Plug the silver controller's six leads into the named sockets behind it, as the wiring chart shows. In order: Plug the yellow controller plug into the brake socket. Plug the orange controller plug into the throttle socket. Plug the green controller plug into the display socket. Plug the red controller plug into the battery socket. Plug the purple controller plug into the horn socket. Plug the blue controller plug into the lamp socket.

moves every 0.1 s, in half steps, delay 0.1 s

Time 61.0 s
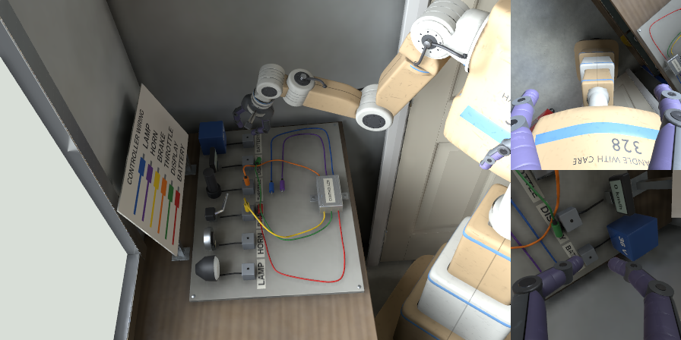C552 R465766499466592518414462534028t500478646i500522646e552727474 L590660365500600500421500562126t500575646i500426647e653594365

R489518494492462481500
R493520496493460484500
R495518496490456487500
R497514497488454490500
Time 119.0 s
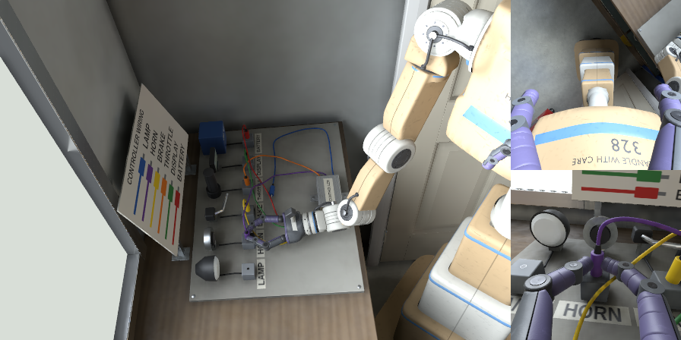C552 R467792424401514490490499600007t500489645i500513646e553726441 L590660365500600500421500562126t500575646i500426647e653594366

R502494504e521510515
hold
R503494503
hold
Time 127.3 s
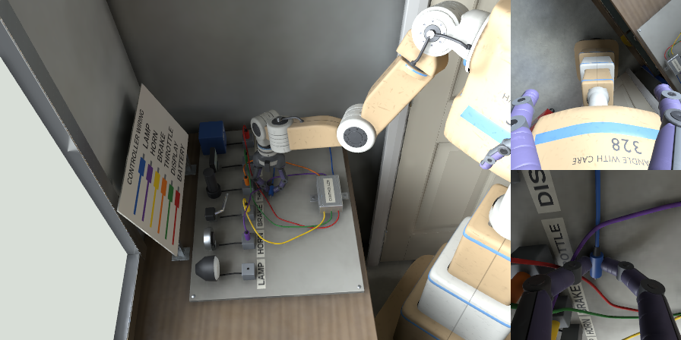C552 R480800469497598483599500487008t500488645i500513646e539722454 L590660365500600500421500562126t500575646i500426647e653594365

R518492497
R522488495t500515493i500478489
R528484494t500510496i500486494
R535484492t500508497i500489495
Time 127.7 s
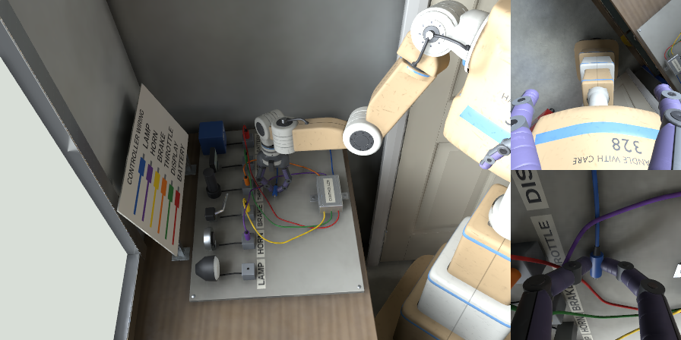C552 R484799468497598483599500487008t500488645i500513646e542724453 L590660365500600500421500562126t500575646i500426647e653594365

R540482492i500487495
R544480487502498501500t500511495i500484493
R545476480505490504500t500513495i500481492
R541472472508482506500t500514493i500479490
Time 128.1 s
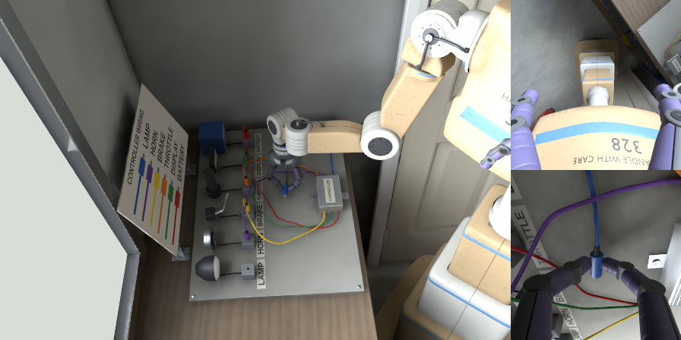C552 R492796465497599484599502488009t500488646i500513646e552728452 L590660365500600500421500562126t500575646i500426647e653594365

R535468464510474513500t500516492i500476488
R527468458513464519500t500517492i500474487
R521468452517458524500t500517492
R512470450517454527500
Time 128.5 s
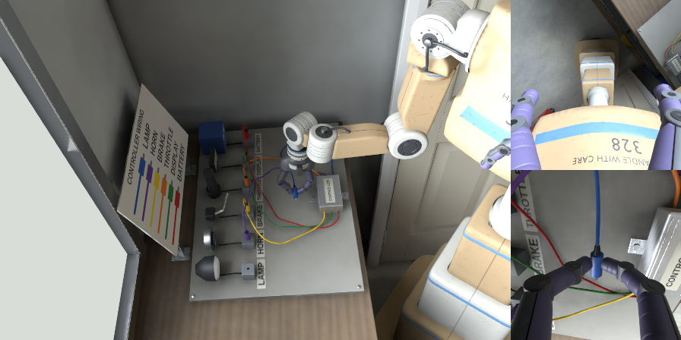C552 R498789458488599492599513511008t500488645i500513646e567732455 L590660365500600500421500562126t500575646i500426647e653594365

R505472447517454530500
R499474448517454530500e551500513
R495476449516456531500e546498510
R491478448515458533500e542498499
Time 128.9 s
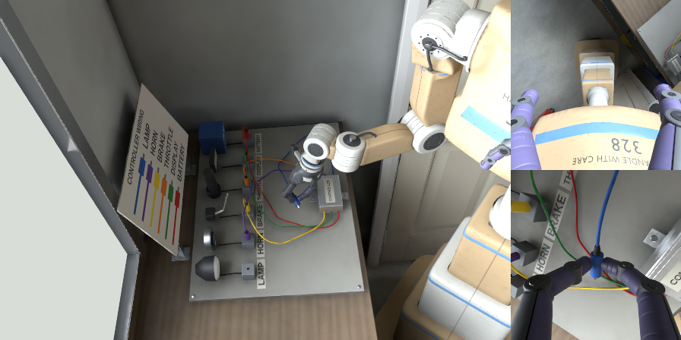C552 R498784447469595497584529545008t500488645i500513646e579732459 L590660365500600500421500562126t500575646i500426647e653594366

R489480447513458534500e539496493
R487482450512460533500e536496494
R486484457510466529500
R488486464508474525500
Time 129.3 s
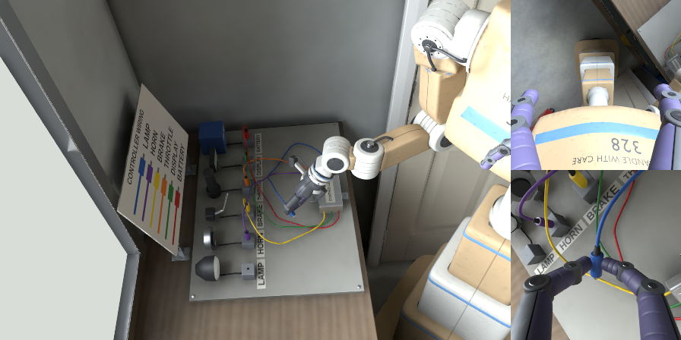C552 R494780436449586494558540571008t500488645i500513646e587732459 L590660365500600500421500562126t500575646i500426647e653594366

R490490474506480521500
R495494481503486515500t500514493i500478489
R500494490501492508500t500509496i500485494
R503496497t500507497i500488495
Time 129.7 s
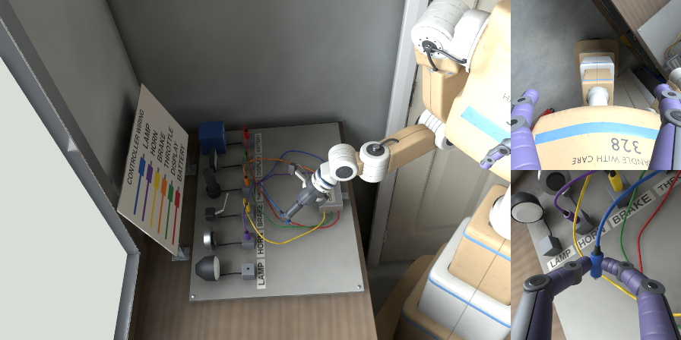C552 R492779430439579490543543579008t500488645i500513646e590731460 L590660365500600500421500562126t500575646i500426647e653594366

hold
hold
R498496496502496507500
R495494488504490511500
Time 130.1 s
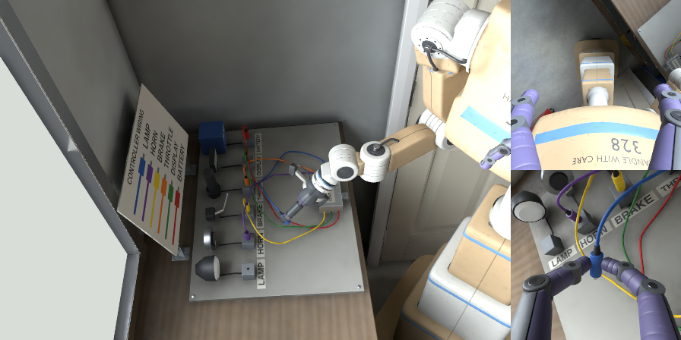C552 R492779430438578489542544580009t500488646i500513646e590731460 L590660365500600500421500562126t500575646i500426647e653594366

R491494480507484516500
R486492470508478522500
R481492464510474529500
R475492458512470536500t500509497i500487495
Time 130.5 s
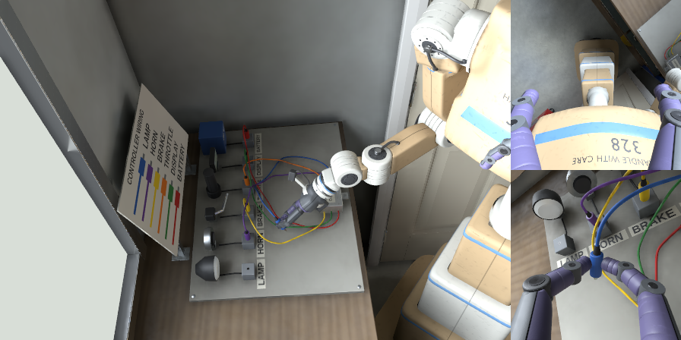C552 R488778425430570485524544587009t500488646i500513646e590731462 L590660365500600500421500562126t500575646i500426647e653594366

R473494457514468537500t500511496i500484493
R470496457514470537500t500513495i500482492
R469500459514472537500t500514493i500479490e460504514
R466502459514472540500t500516492i500476488
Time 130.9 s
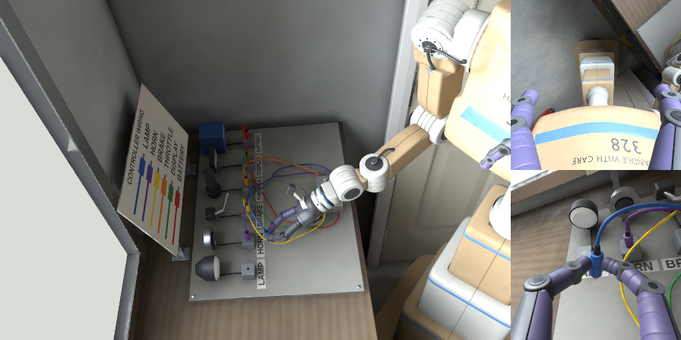C552 R481777415418551474493537593009t500488646i500513646e586732465 L590660365500600500421500562126t500575646i500426647e653594366

R465504464515474541500t500517491i500474486
R467508468516476537500
R470512473518480535500
R474514478516482531500i500474487
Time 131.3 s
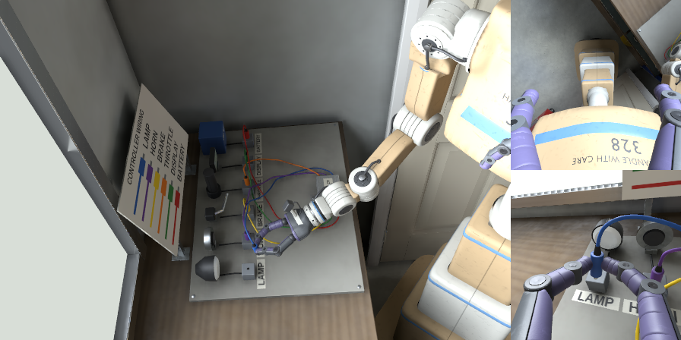C552 R473779407412530463468520593008t500489645i500513646e576732465 L590660365500600500421500562126t500575646i500426647e653594366

R479516485511486524500t500514493i500477489
R485516490509490518500t500509497i500485494
R489514494507494511500t500507497i500488495
R494512495503498505500
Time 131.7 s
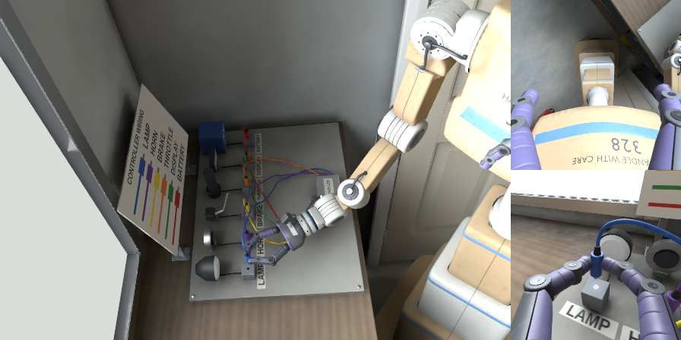C552 R468783403412519457457506590009t500488646i500513646e566732460 L590660365500600500421500562126t500575646i500426647e653594366

R497506497
R500502500502500501500
hold
R503496500
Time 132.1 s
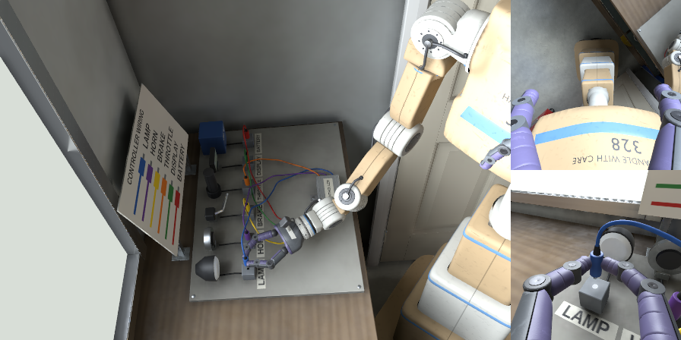C552 R467785403412517456456504590009t500488646i500513646e563731457 L590660365500600500421500562126t500575646i500426647e653594366

hold
hold
hold
hold
R503496500
hold
hold
R503496500
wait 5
R503504500503500503500
R504512501506500505500
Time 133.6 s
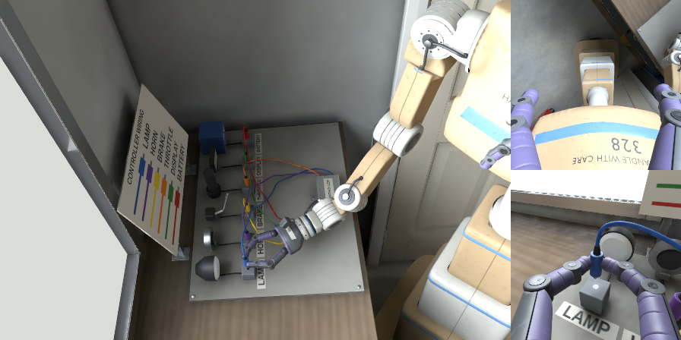C552 R467785403412517457456504590009t500488646i500513646e563731457 L590660365500600500421500562126t500575646i500426647e653594366

R504512501
R503508500
R503504500
R504502501501500498500
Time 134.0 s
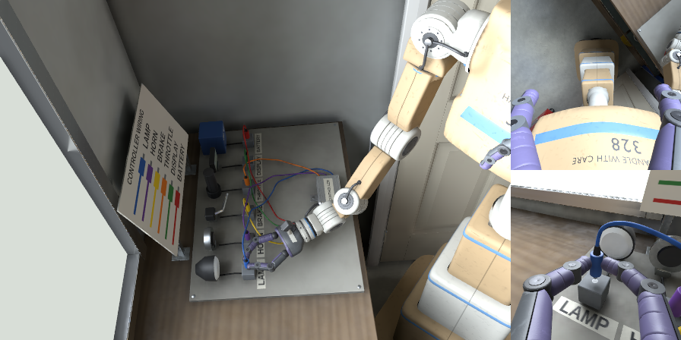C552 R467788403411517457456500590009t500488646i500513646e560730453 L590660365500600500421500562126t500575646i500426647e653594366

R504502501
R503500500
R503500500
R503502500
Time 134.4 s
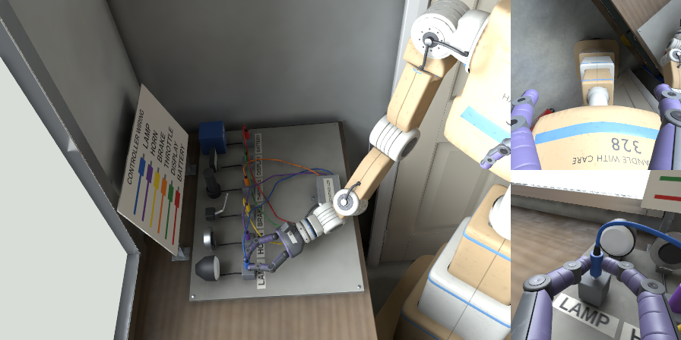C552 R468789402411517457456500590009t500488646i500513646e560730452 L590660365500600500421500562126t500575646i500426647e653594366

hold
Rt500510496i500486494
Rt500512495i500483493
Rt500514494i500480491
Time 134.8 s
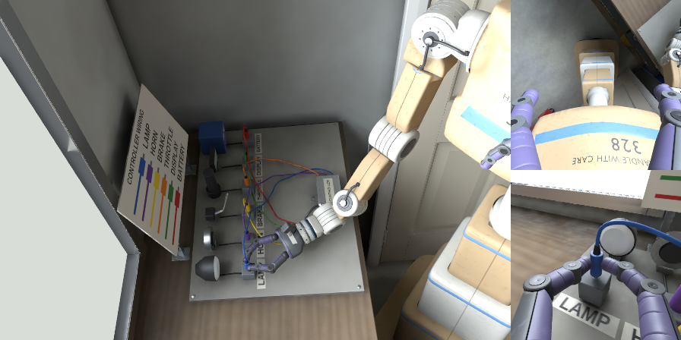C552 R467790402411517457456500590009t500488646i500513646e559730452 L590660365500600500421500562126t500575646i500426647e653594366

Rt500518491i500474487
Rt500525486i500464478
Rt500525485i500463477
R502502501498500499500t500525485
R502504501
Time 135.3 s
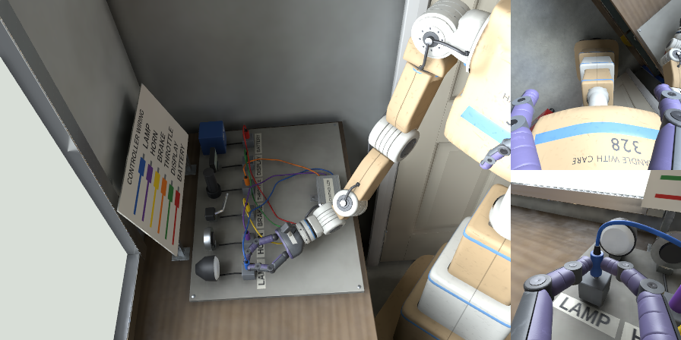C552 R467790402411517457456500590007t500489645i500512646e559730452 L590660365500600500421500562126t500575646i500426647e653594366

R502506501498500499500t500525486
R503508503
R503508503
R503510503
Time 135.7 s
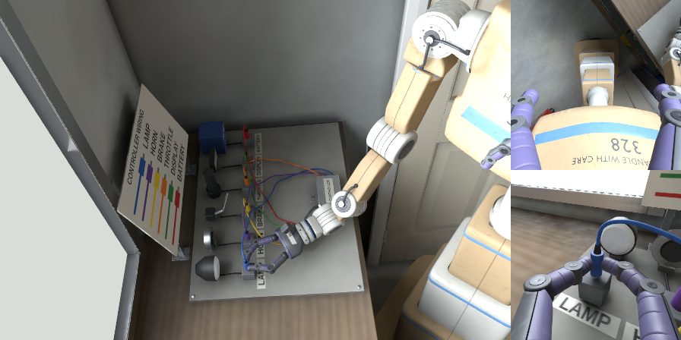C552 R467790402411516457456501590007t500489645i500512646e557729450 L590660365500600500421500562126t500575646i500426647e653594366

R503512503
R503514503
R503516503
hold
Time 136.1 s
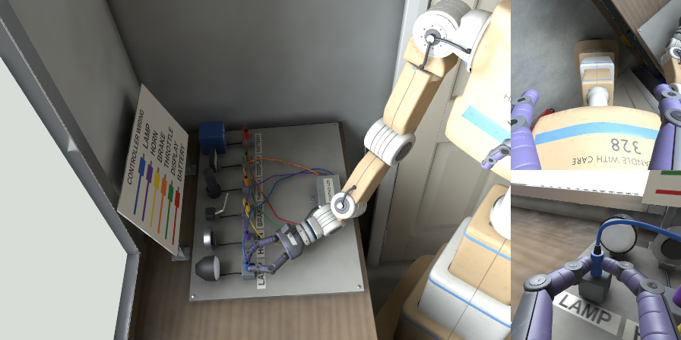C552 R467792402411516457456501590007t500489645i500512646e555728447 L590660365500600500421500562126t500575646i500426647e653595366

R503510503
R500508503
R499502504
R502494504
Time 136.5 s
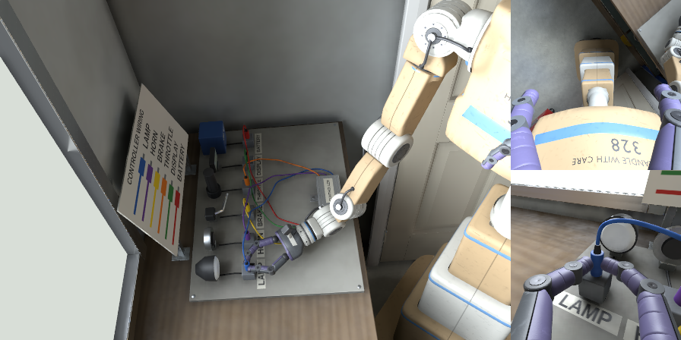C552 R467792402411516457456501590007t500489645i500513646e553728446 L590660365500600500421500562126t500575646i500426647e653595366

R502492501
hold
hold
hold
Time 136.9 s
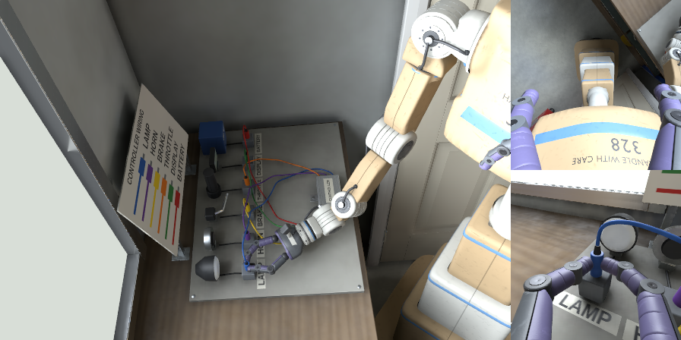C552 R467791402412518457456501590007t500489645i500512646e557729450 L589660365500600500421500562126t500575646i500426647e653595366

R502496501t500519490i500471484
R502498501t500507497i500489496
Rt500499500i500501500
R503498503t500497500i500503500
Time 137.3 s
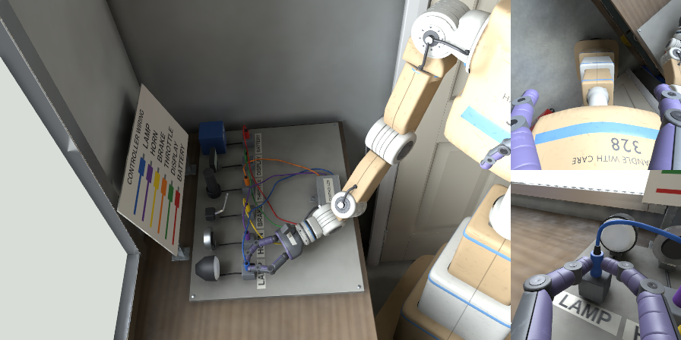C552 R467791402411517457456501590008t500489645i500513646e557729449 L590660365500600500421500562126t500575646i500426647e653594366

R509496505t500496500i500505500
R519492508t500491500i500509500
R535484514t500492500i500507500e538512539
R552476522
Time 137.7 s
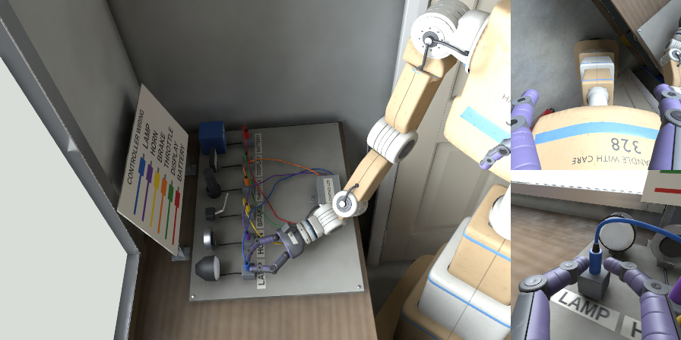C552 R469791403412518457456501590018t500483645i500518646e559730452 L589660365500600500421500562126t500575646i500426647e653594366

R557464526
R557456526
R552446522
R548436521
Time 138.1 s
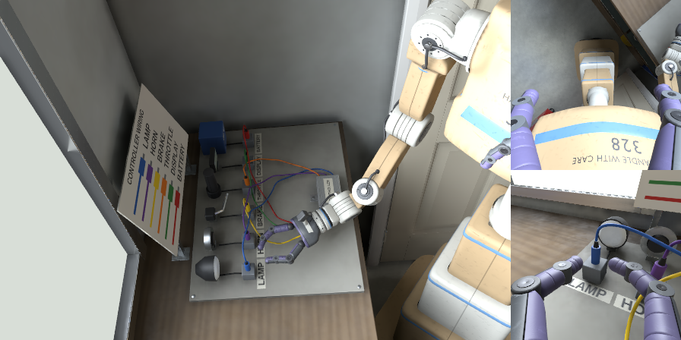C552 R479785408412518457457501590028t500477645i500522646e572732466 L590660365500600500421500562126t500575646i500426647e653594366

R542430519
R534432515
R522448511
R513466506
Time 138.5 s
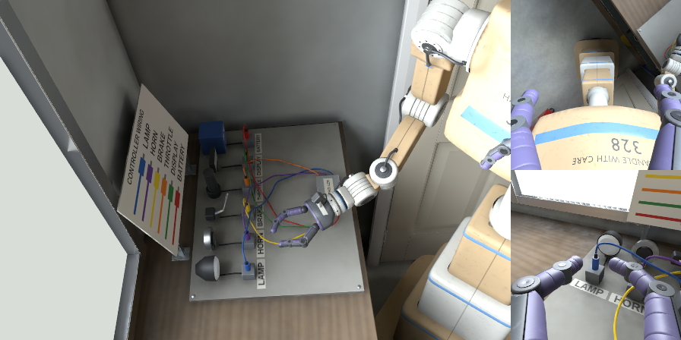C552 R488771413412518457457502590028t500477645i500522646e583730478 L590660365500600500421500562126t500575646i500426647e653594366

R506482502
hold
R503496500
hold
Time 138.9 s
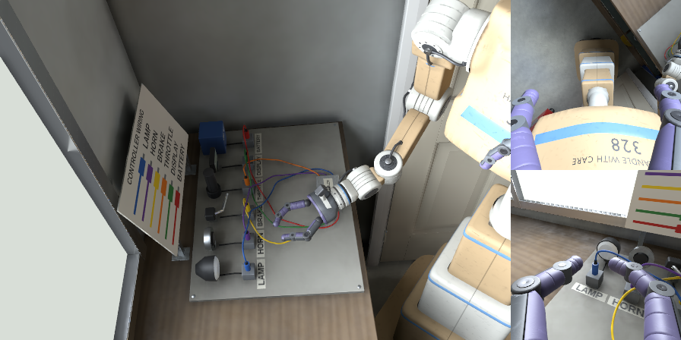C552 R489767413411518457457501590028t500477645i500522646e585729481 L590660365500600500421500562126t500575646i500426647e653594366

hold
hold
hold
hold
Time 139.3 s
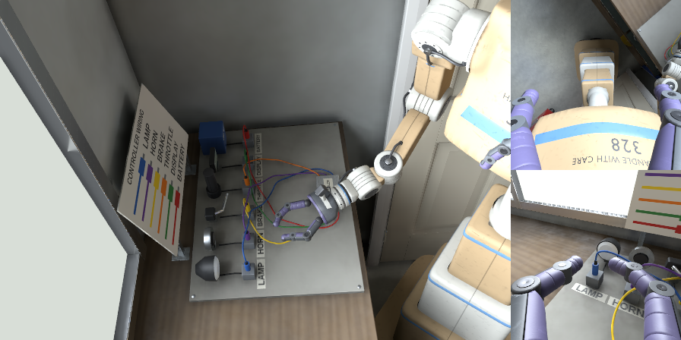C552 R489767413411517457457501590028t500477645i500522646e585729481 L590660365500600500421500562126t500575646i500426647e653594366

hold
hold
hold
hold
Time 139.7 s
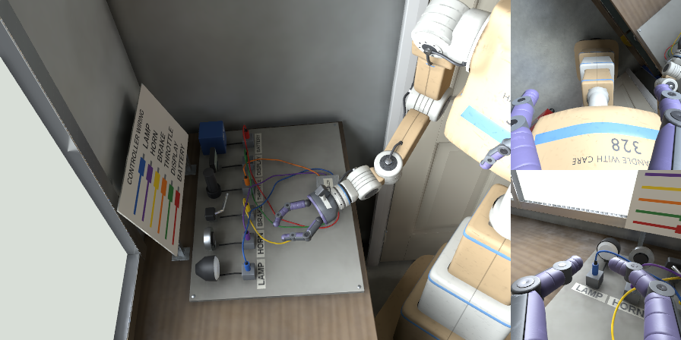C552 R489767413411517457457501590028t500477645i500522646e585729481 L590660365500600500421500562126t500575646i500426647e653594366

done
